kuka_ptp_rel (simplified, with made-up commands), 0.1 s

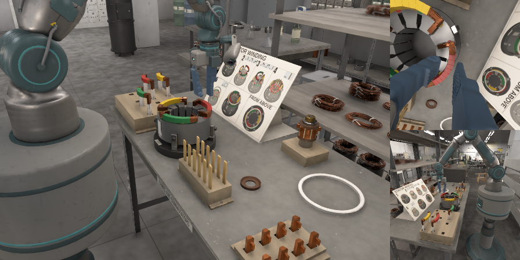R joints 8 35 105 0 40 101, 563 -72 178, 0 0 -100, 95 -32 0, 28. Torso joints 256. Base. Camera -228 -739 567, 65 60 -46, 68 -73 0

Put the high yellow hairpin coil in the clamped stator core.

PTP_REL {A1 -1.38, A2 -1.30, A3 -0.88, A4 0.04, A5 2.12, A6 1.85}
GRIP(28.6)
